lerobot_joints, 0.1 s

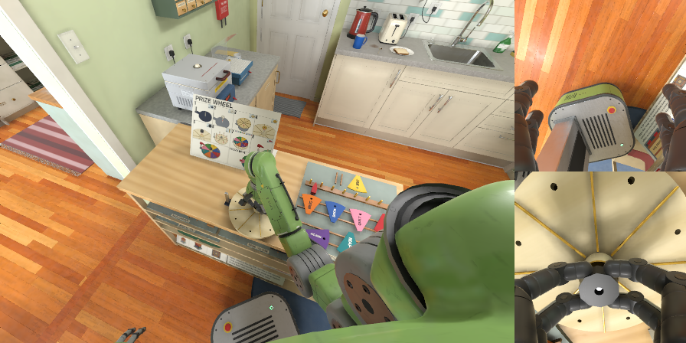R joints -6 -14 46 83 119 150 97, 452 -137 915, 1 0 -100, 89 45 0, 10, tips 18 -14 129, 18 11 129, -18 13 129, -18 -14 129. L joints 69 -19 1 99 151 95 -115, 165 426 684, 0 0 -100, 95 -30 0, 126, tips 18 74 147, 18 -74 147, -18 -74 147, -18 74 147. Torso joints 770. Base. Head -20 52. Camera 104 10 1613, 58 -23 -79, -34 -94 2
{"right_j1.pos": -5.5, "right_j2.pos": -14.4, "right_j3.pos": 46.0, "right_j4.pos": 82.5, "right_j5.pos": 119.2, "right_j6.pos": 150.1, "right_j7.pos": 97.3, "right_grip.pos": 8, "right_thumb_x.pos": 17.7, "right_thumb_y.pos": -14.4, "right_thumb_z.pos": 128.6, "right_index_x.pos": 18.4, "right_index_y.pos": 11.2, "right_index_z.pos": 128.7, "right_middle_x.pos": -18.4, "right_middle_y.pos": 12.5, "right_middle_z.pos": 128.9, "right_ring_x.pos": -18.4, "right_ring_y.pos": -14.1, "right_ring_z.pos": 129.1, "left_j1.pos": 68.5, "left_j2.pos": -19.0, "left_j3.pos": 1.2, "left_j4.pos": 98.6, "left_j5.pos": 151.2, "left_j6.pos": 95.0, "left_j7.pos": -114.9, "left_grip.pos": 100, "left_thumb_x.pos": 18.4, "left_thumb_y.pos": 74.0, "left_thumb_z.pos": 146.6, "left_index_x.pos": 18.4, "left_index_y.pos": -74.1, "left_index_z.pos": 146.5, "left_middle_x.pos": -18.4, "left_middle_y.pos": -74.0, "left_middle_z.pos": 146.6, "left_ring_x.pos": -18.4, "left_ring_y.pos": 74.1, "left_ring_z.pos": 146.5, "t1.pos": 770.0, "forward.pos": 0.0, "left.pos": 0.0, "turn_left.pos": 0.0, "pan.pos": -20.0, "tilt.pos": 52.1}

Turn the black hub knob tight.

{"right_j1.pos": -5.3, "right_j2.pos": -14.2, "right_j3.pos": 45.9, "right_j4.pos": 83.0, "right_j5.pos": 118.0, "right_j6.pos": 151.4, "right_j7.pos": 100.4, "right_grip.pos": 0, "right_thumb_x.pos": 18.1, "right_thumb_y.pos": -4.2, "right_thumb_z.pos": 121.3, "right_index_x.pos": 18.4, "right_index_y.pos": -8.6, "right_index_z.pos": 115.6, "right_middle_x.pos": -18.4, "right_middle_y.pos": -8.9, "right_middle_z.pos": 114.7, "right_ring_x.pos": -18.4, "right_ring_y.pos": 9.7, "right_ring_z.pos": 113.1, "left_j1.pos": 68.6, "left_j2.pos": -19.1, "left_j3.pos": 1.2, "left_j4.pos": 98.6, "left_j5.pos": 151.3, "left_j6.pos": 94.9, "left_j7.pos": -114.9, "left_grip.pos": 100, "left_thumb_x.pos": 18.4, "left_thumb_y.pos": 74.0, "left_thumb_z.pos": 146.6, "left_index_x.pos": 18.4, "left_index_y.pos": -74.1, "left_index_z.pos": 146.5, "left_middle_x.pos": -18.4, "left_middle_y.pos": -74.1, "left_middle_z.pos": 146.5, "left_ring_x.pos": -18.4, "left_ring_y.pos": 74.1, "left_ring_z.pos": 146.5, "t1.pos": 770.3, "forward.pos": 0.0, "left.pos": 0.1, "turn_left.pos": 0.0, "pan.pos": -19.9, "tilt.pos": 52.1}
